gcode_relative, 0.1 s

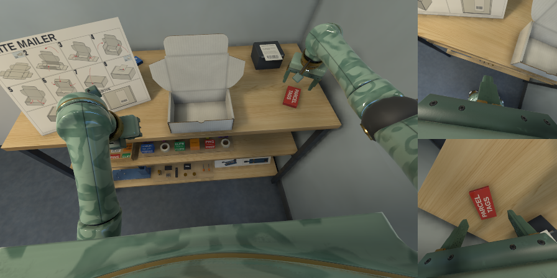R 634 -393 912, 23 -14 -96, 52 86 0, 87. L 415 196 960, 41 1 -91, 10 -99 3, 0. Base. Camera 117 -6 1407, 51 -4 -86, -8 -100 0

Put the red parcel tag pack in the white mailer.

T1 G91 G1 X-0.1 Y-0.2 Z-0.8 A-0.1 B-0.2 C-0.3 S87.0
